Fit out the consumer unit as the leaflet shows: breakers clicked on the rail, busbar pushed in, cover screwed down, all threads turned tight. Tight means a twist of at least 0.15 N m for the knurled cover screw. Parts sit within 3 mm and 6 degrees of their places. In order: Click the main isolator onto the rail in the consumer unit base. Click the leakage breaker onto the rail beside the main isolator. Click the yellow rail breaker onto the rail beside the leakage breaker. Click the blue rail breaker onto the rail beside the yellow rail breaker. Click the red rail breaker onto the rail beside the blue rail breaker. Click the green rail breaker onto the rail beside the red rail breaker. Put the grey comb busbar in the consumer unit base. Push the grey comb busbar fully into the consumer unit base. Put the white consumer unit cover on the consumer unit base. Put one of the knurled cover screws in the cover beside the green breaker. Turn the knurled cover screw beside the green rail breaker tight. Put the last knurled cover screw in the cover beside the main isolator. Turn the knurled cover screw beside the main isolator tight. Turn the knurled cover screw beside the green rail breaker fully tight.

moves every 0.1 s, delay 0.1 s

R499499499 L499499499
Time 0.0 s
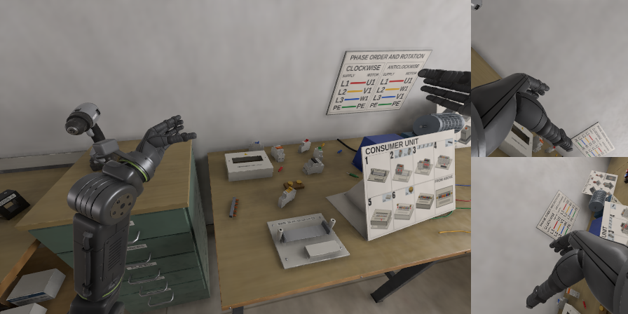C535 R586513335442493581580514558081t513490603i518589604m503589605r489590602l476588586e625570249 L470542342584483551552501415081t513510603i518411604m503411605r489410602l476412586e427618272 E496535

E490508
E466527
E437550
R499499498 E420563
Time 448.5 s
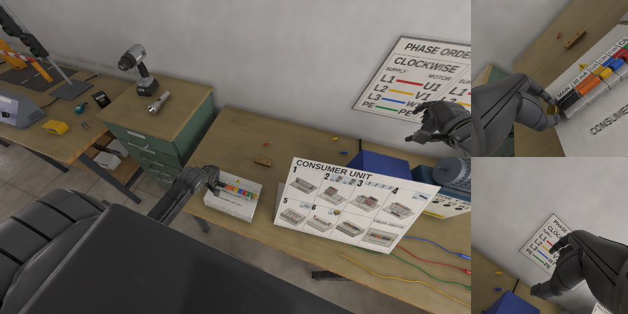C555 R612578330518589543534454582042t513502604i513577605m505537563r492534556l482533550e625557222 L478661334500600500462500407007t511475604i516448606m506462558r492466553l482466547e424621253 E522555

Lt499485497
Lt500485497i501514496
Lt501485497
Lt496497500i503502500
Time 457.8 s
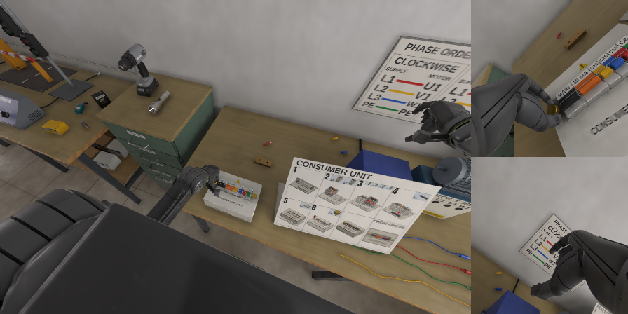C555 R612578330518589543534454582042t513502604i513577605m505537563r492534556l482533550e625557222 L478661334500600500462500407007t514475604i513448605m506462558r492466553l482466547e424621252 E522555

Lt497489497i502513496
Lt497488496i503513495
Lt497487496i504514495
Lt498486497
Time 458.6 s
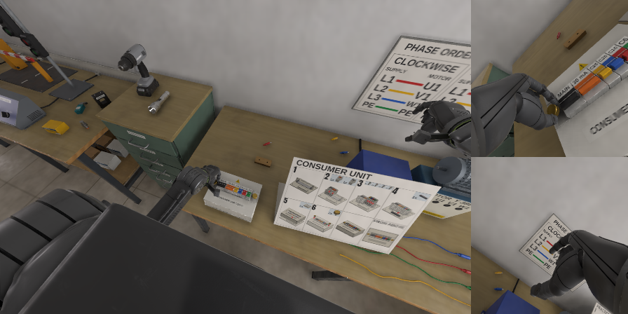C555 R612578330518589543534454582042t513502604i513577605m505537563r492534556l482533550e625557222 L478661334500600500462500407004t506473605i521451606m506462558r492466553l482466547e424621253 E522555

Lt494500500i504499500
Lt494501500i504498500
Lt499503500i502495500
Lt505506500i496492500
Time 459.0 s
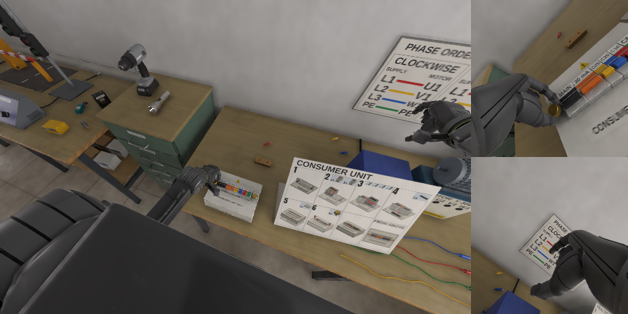C555 R612578330518589543534454582042t513502604i513577605m505537563r492534556l482533550e625557222 L478661334500600500463500407003t500473605i524453605m506462558r492466553l482466547e424621252 E522555

Lt512507499i491491500
Lt513505499i489493500
Lt509500499i492500500
Lt504493499i497507499
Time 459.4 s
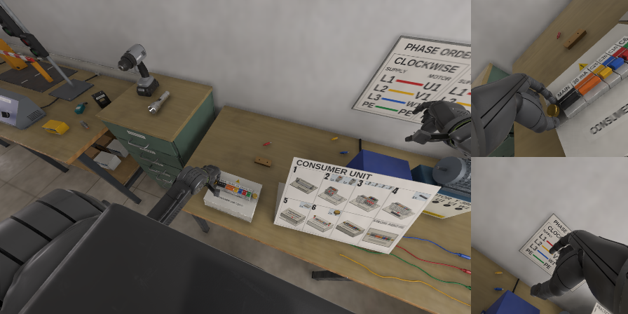C555 R612578330518589543534454582042t513502604i513577605m505537563r492534556l482533550e625557222 L478661334500600500462500407013t510479604i516444605m506462558r492466553l482466547e424621253 E522555

Lt501487498i501513498
Lt501486498i502514497
Lt497489497i502513496
Lt497489497
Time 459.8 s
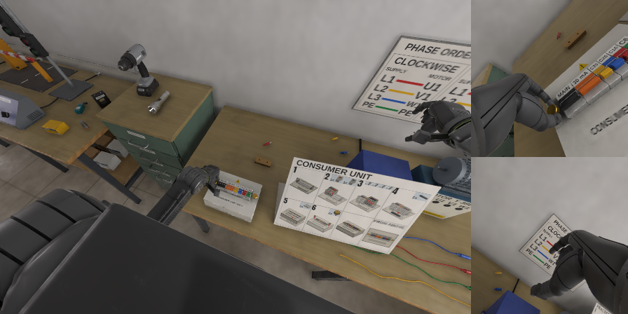C555 R612578330518589543534454582042t513502604i513577605m505537563r492534556l482533550e625557222 L478661334500600500462500407007t514475604i513448606m506462558r492466553l482466547e424621253 E522555

Lt497488496i503513495
Li504514496
Lt497486497i504514496
Li503514496
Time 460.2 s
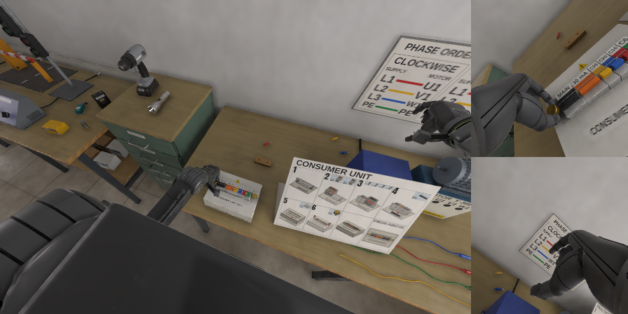C555 R612578330518589543534454582042t513502604i513577605m505537563r492534556l482533550e625557222 L478661334500600500462500407007t511475604i516448606m506462558r492466553l482466547e424621253 E522555

Lt499485497i501514495
Li500514495
Lt502485497
Lt495499500i504500500
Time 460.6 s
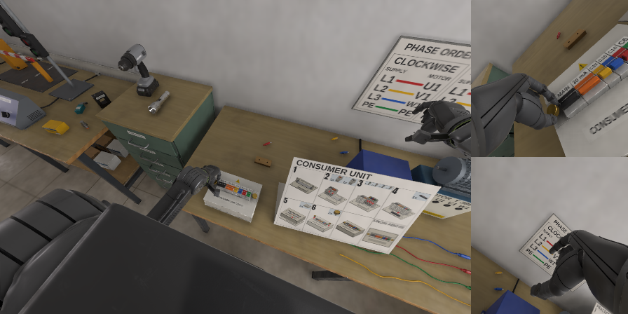C555 R612578330518589543534454582042t513502604i513577605m505537563r492534556l482533550e625557222 L478661334500600500462500407003t505473605i522452605m506462558r492466553l482466547e424621253 E522555

Lt493501500i505498500
Lt495502500i503497500
Lt502505500i499494500
Lt509506500i493491501
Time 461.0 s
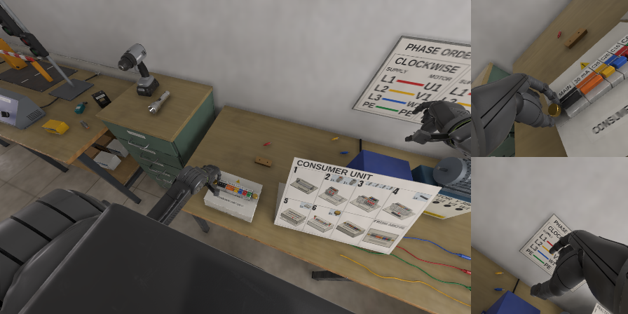C555 R612578330518589543534454582042t513502604i513577605m505537563r492534556l482533550e626557222 L478661334500600500463500407004t499474605i524452605m506462558r492466553l482466547e425621252 E522555

Lt513506500i489492501
Lt511502499i490497500
Lt506496499i495504499
Lt503489498i500511498
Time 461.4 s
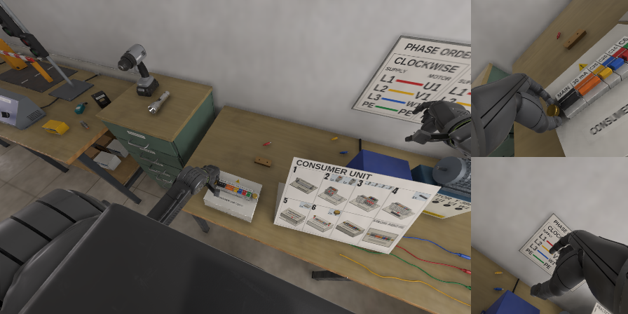C555 R612578330517589543534454582042t513502604i513577605m505537563r492534556l482533550e625557222 L478661334500600500462500407013t513479604i513445605m506462558r492466553l482466547e424621253 E522555

Lt501486497i502514497
Lt498488497i502514496
hold
Lt497488497i503513496
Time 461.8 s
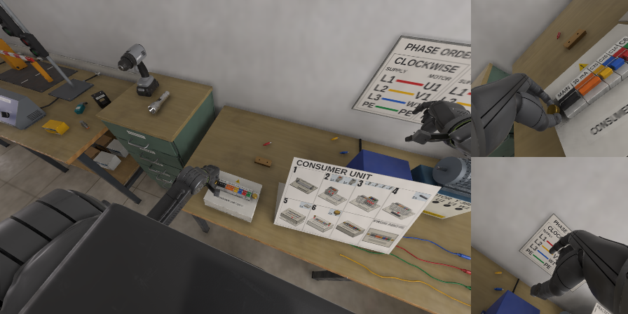C555 R612578330518589543534454582042t513502604i513577605m505537563r492534556l482533550e625557222 L478661334500600500462500407007t513475604i513448606m506462558r492466553l482466547e424621253 E522555

hold
Lt497487497i504514496
Lt498486497
Lt499485497i503514495
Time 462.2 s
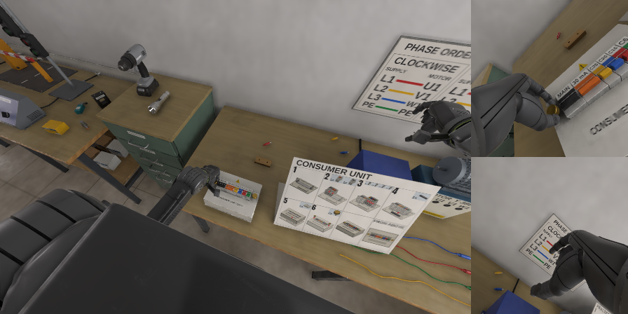C555 R612578330518589543534454582042t513502604i513577605m505537563r492534556l482533550e625557222 L478661334500600500462500407006t509475605i517449606m506462558r492466553l482466547e424621253 E522555

Lt500485497i501514495
hold
Lt496498500i503501500
Lt495501500i505499500
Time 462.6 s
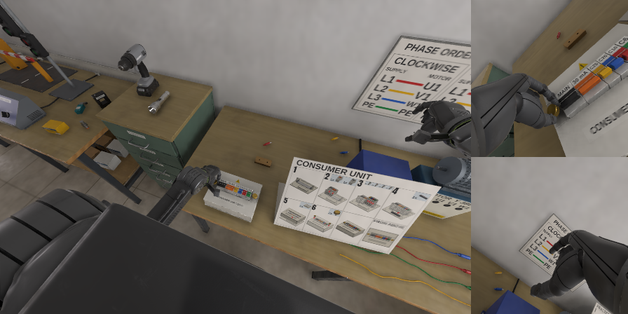C555 R612578330518589543534454582042t513502604i513577605m505537563r492534556l482533550e625557222 L478661334500600500462500407002t504472605i522452605m506462558r492466553l482466547e424621253 E522555

Lt495501500i505498500
Lt500504499i501495500
Lt506506500i495492501
Lt512507500i490491501
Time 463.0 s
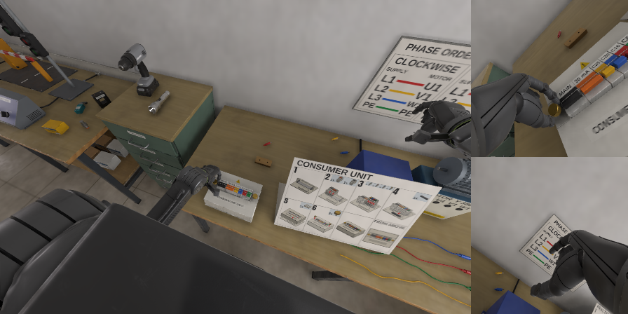C555 R612578330518589543534454582042t513502604i513577605m505537563r492534556l482533550e626557222 L478661334500600500463500407005t501474604i524452605m506462558r492466553l482466547e425621252 E522555

Lt512505500i489494501
Lt508499499i493501499
Lt504491498i498509498
Lt501486497i501514497
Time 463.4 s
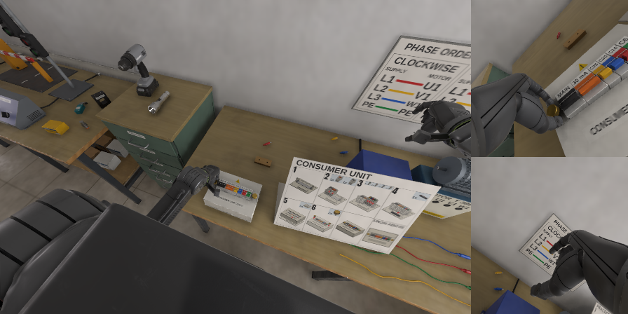C555 R612578330518589543534454582042t513502604i513577605m505537563r492534556l482533550e625557222 L478661334500600500462500407012t513478604i513445605m506462558r492466553l482466547e424621252 E522555

Lt498487498i502514497
Li502513496
Lt497489497i503513496
Lt497488496
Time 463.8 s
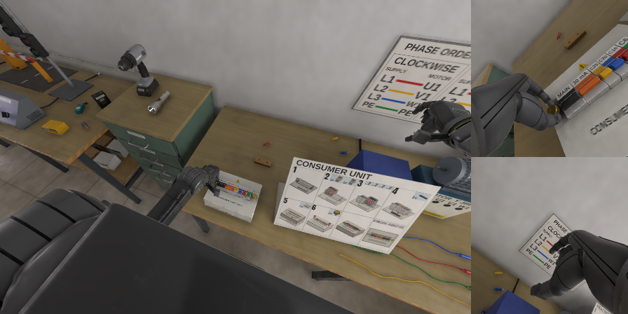C555 R612578330517589543534454582042t513502604i513577605m505537563r492534556l482533550e625557222 L478661334500600500462500407007t513475605i513448606m506462558r492466553l482466547e424621253 E522555

Lt498487496i504514495
Lt498486497
Li502514495
Lt500485497
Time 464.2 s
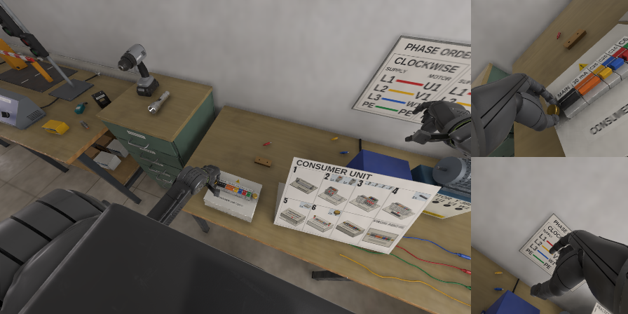C555 R612578330518589543534454582042t513502604i513577605m505537563r492534556l482533550e625557222 L478661334500600500462500407006t508474604i518449606m506462558r492466553l482466547e424621253 E522555

Lt501485497i500514496
Lt496497500i504503500
Lt494499500i505500500
Lt494501500i505498500
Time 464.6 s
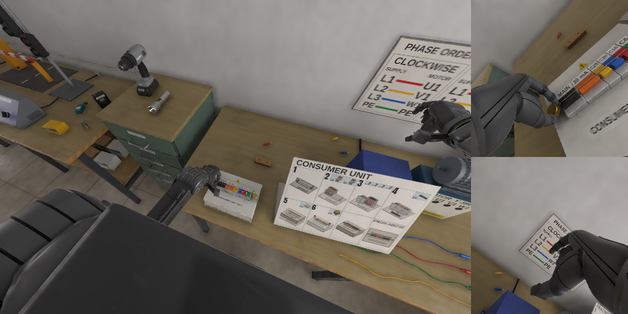C555 R612578330518589543534454582042t513502604i513577605m505537563r492534556l482533550e625557222 L478661334500600500463500407003t503473605i523452606m506462558r492466553l482466547e424621253 E522555

Lt497502500i502496500
L501500498t504506499i497493500
Lt511507499i492491500
Lt514506499i489492500
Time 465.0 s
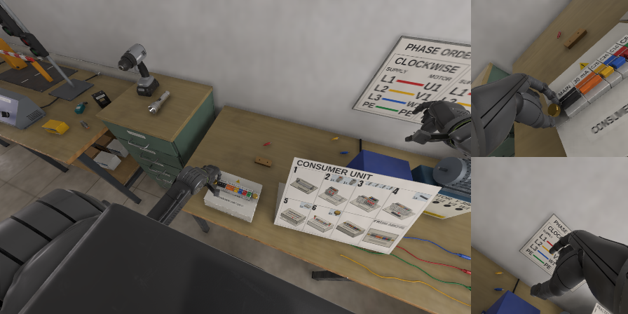C555 R612578330518589543534454582042t513502604i513577605m505537563r492534556l482533550e625557222 L478661334500600500462500407010t504477604i521447605m506462558r492466553l482466547e424621253 E522555

Lt510502500i492498500
Lt505494499i496506499
Lt502487498i501513498
Lt501485497i502515497
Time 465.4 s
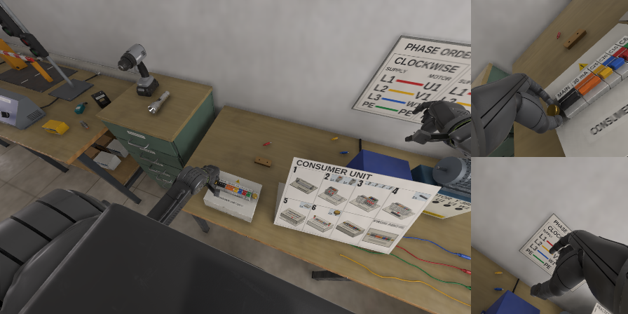C555 R612578330518589543534454582042t513502604i513577605m505537563r492534556l482533550e625557222 L478661334500600500462500407010t514477604i513447605m506462558r492466553l482466547e424621252 E522555

Lt498489498
Lt497489497i502513496
Lt497488497
Li503513495
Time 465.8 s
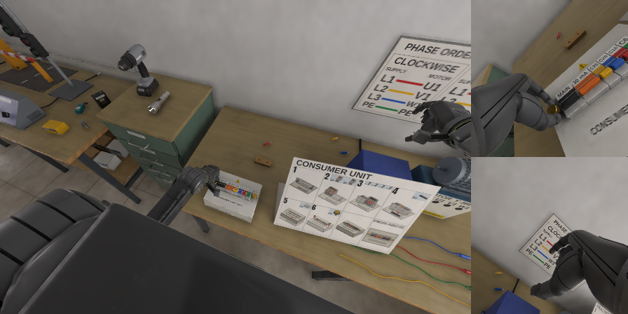C555 R612578330518589543534454582042t513502604i513577605m505537563r492534556l482533550e625557222 L478661334500600500462500407007t513475604i514448606m506462558r492466553l482466547e424621253 E522555

Lt497487497i503514495
Lt497486497i503514496
Lt498485497i502514496
Lt500485497
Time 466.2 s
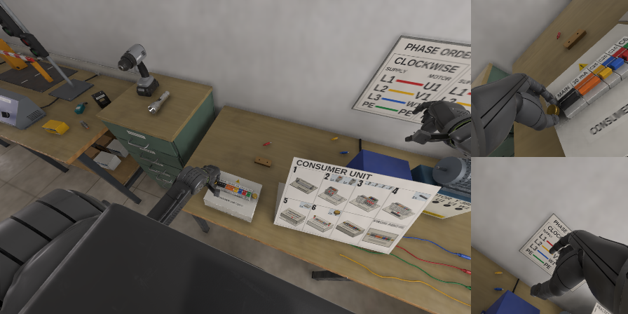C555 R612578330518589543534454582042t513502604i513577605m505537563r492534556l482533550e625557222 L478661334500600500462500407005t508474605i519450606m506462558r492466553l482466547e424621253 E522555

Lt502485497i499513495
Lt496498500i503500500
Lt494501500i505498500
Li504497500
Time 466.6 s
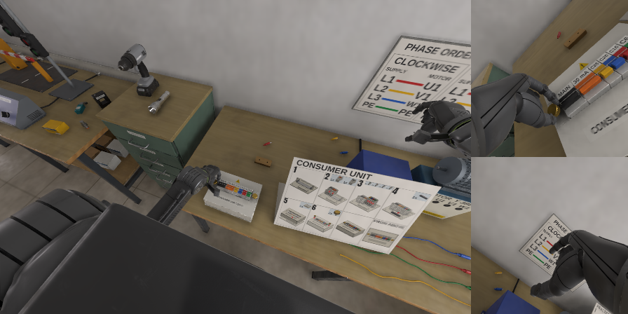C555 R612578330518589543534454582042t513502604i513577605m505537563r492534556l482533550e625557222 L478661334500600500463500407003t503473605i523453605m506462558r492466553l482466547e424621253 E522555

Lt501505499i500494500
Lt508506499i494491500
Lt513507500i490491501
Lt512503500i490496501
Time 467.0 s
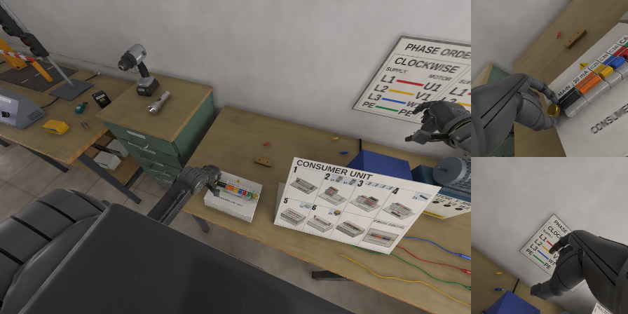C555 R612578330518589543534454582042t513502604i513577605m505537563r492534556l482533550e625557222 L478661334500600500462500407010t505477604i521447605m506462558r492466553l482466547e424621253 E522555

Lt507498500i494503500
Lt503490498i499510498
Lt501486497i502514496
Lt498488497i502514496
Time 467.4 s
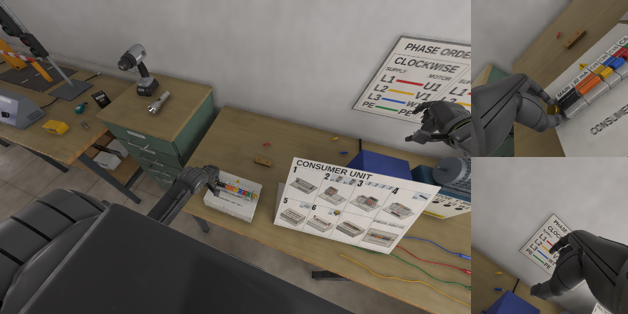C555 R612578330518589543534454582042t513502604i513577605m505537563r492534556l482533550e625557222 L478661334500600500462500407007t514475604i514448605m506462558r492466553l482466547e424621252 E522555

hold
Lt497489497i502513496
Lt497488497i503513496
Lt497487497
Lt497486497i503514495
